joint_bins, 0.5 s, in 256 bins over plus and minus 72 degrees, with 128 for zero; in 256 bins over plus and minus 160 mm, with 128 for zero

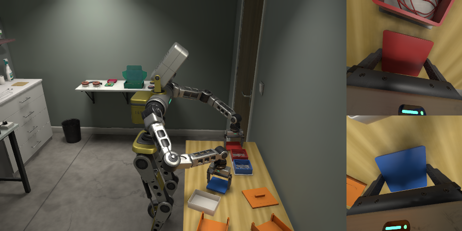R joints 40 49 -52 93 -121 88 -37, 442 -286 823, 0 0 -100, -95 32 0, 108. L joints 75 24 -99 62 85 -71 -40, 542 166 823, 0 0 -100, -99 -17 0, 108. Torso joints 447. Base. Camera 393 -1514 1801, -15 90 -41, 99 17 -1

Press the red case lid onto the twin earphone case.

139 128 130 134 134 141 125 209 137 121 131 128 132 118 132 208 127 128 128 128
